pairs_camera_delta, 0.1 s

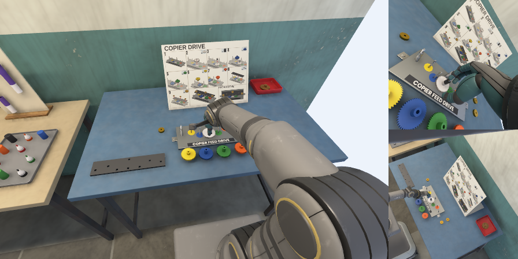R 55 -3 660, 2 65 76, -5 -76 65, 33, tips 13 17 104, 20 62 105, 5 62 105. Base. Head -9 47. Camera 574, 0 -69 -73

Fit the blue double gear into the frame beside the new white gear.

position x=-7 y=+48 z=-17 rotation rx=+0.0 ry=-4.1 rz=-4.3 thumb thumb_x=+0 thumb_y=+1 thumb_z=+0 index index_x=+0 index_y=+0 index_z=+0 | base forward=+0 left=+0 turn_left=+0.0
